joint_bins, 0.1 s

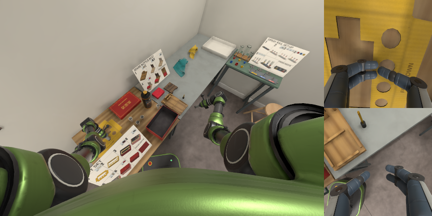R joints 35 21 58 39 -100 34, 549 -419 889, 33 8 -94, 23 -97 0, 35, tips 0 -27 146, 12 25 146, -12 25 147. L joints 37 23 38 5 -101 7, 401 451 787, 0 0 -100, -71 -71 0, 0, tips 0 8 128, 12 -8 129, -12 -8 129. Torso joints 796. Base. Camera 98 -9 1783, 47 -6 -88, -13 -99 0

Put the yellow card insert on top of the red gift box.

128 128 128 128 128 128 71 128 128 128 128 128 128 128 128 128 128 128 127 128 128 128 48 128 129 128 128 127 128 128 127 128 128 128 128 128
